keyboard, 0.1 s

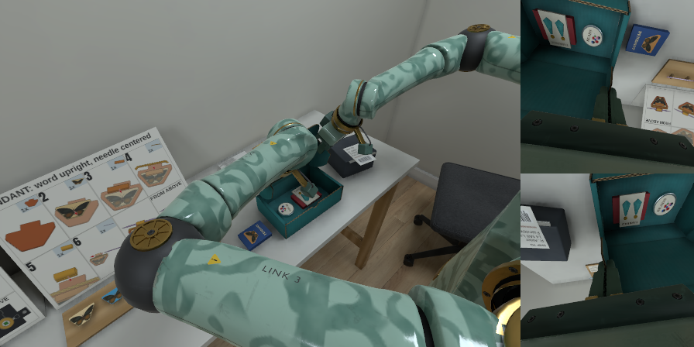R 130 468 574, -30 89 36, -74 2 -67, 2. L -28 469 454, -27 87 41, -84 -1 -54, 2. Base. Camera 1430, -7 69 72, 100 10 0

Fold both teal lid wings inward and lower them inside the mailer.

R> d3 f4 s5 i3 e2 j3 x2 L> d5 f4 s4 i3 q2 j2 x1
